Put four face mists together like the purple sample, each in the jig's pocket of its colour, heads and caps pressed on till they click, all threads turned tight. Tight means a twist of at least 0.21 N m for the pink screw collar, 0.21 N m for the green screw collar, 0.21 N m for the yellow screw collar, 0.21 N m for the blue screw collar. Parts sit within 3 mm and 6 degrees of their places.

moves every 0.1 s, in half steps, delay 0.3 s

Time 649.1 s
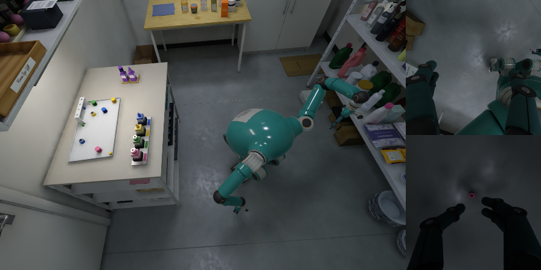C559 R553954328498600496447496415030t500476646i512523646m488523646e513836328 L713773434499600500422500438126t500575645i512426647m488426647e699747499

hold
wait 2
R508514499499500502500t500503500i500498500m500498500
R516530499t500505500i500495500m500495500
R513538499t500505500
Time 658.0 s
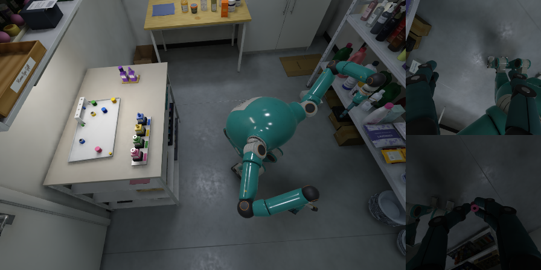C559 R608781301498600494448494415005t500488646i512510647m488509647e541750294 L713740434500600500422500438126t500575645i512426647m488426647e701713501

R501456498e500456507 L500456500e503456500
R500458500e498458506 L501458498e503458500
R500462500e498462506 L501460498e503460500
R500462500e499462504 L500460500e503460500
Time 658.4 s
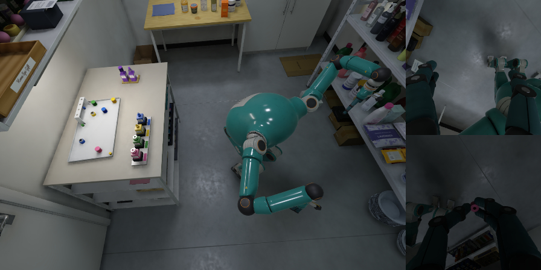C559 R608770300498600494448494415005t500488646i512510647m488509647e541740296 L712729434500600500422500438126t500575645i512426647m488426647e702703501

R500458500e501460506 L500458500e503462500
R500458500e501460506 L500458500e504462498
R500460500e499460504 L500462500e503462500
R500462500e499460504 L500462500e502462501
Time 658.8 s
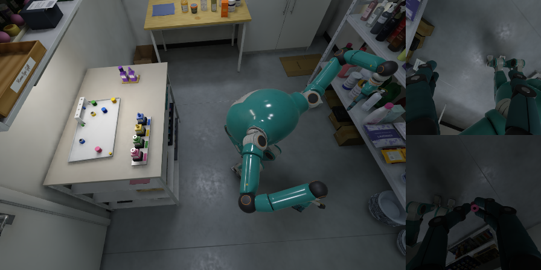C559 R608763300497600495448494415005t500488646i512510647m488509647e541731297 L713722434500600500422500438126t500575645i512426647m488426647e703694501

R500458500e500460503 L501458498e504462498
R501460498e502462504 L501458498e504464498
R501462498e500462503 L500462500e503464500
R500458500e499460504 L500460500e504464498
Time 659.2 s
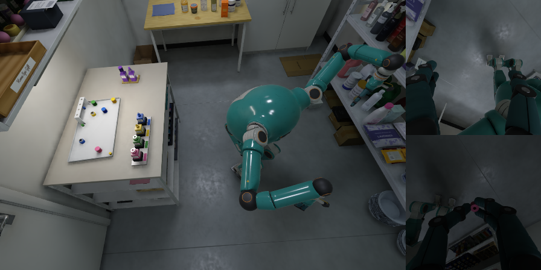C559 R608753300498600494448494415005t500488646i512510647m488509647e541723298 L713712434500600500422500438126t500575645i512426647m488426647e704686501

R500458500e499458504 L500460500e504464498
R500462500e499462504 L500462500e503464500
R500462500e499462504 L500460500e503464500
R500460500e499460504 L500460500e503464500
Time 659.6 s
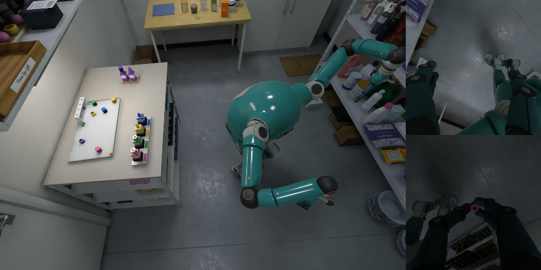C559 R608744300498600494448494415005t500488646i512510647m488509647e541714299 L713703434500600500422500438126t500575645i512426647m488426647e704678500

R500460500498500499500e499460504 L499462502e504466501
R500460500e498458506 L499460502e503464502
R500458500e500456507 L500458500e504462501
R500456500e499454509 L500458500e504460501
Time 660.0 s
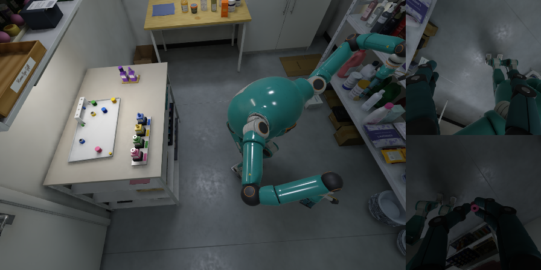C559 R608736300498600494448494415005t500488646i512510647m488509647e541705300 L713695434500600500422500438126t500575645i512426647m488426647e705670500

R500458500e499454509 L498458499e504460501
R500460500e497454510 L500458500498500499500e504462501
R499460502e496454512 L500460500e507466500
R500460500e498454513 L500460500e508466499
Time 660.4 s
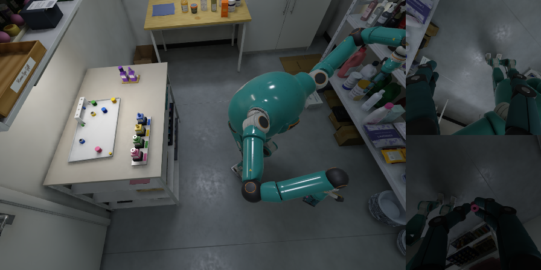C559 R608726300498600494447494415005t500488646i512510647m488509647e540695302 L713685434500600500422500438126t500575645i512426647m488426647e706662500

R500464500e498456516 L500464500e507466497
R500470500e497458518 L500470500e504468501
R500476500e497464518 L500476500502500501500e503470502
R500486500502500501500e500478514 L501484498e503478500
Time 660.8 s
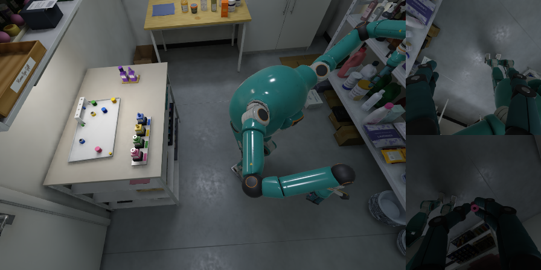C559 R608718300498600494447494415005t500488646i512510647m488509647e540686305 L713677434500600499422500438126t500575645i512426647m488426647e708654500

Re503492507 L501490496e502486497
R500502500t500505498i500495497m500495497 L502498497502500501500e501496498
R500500500500500500500 L501498498
hold
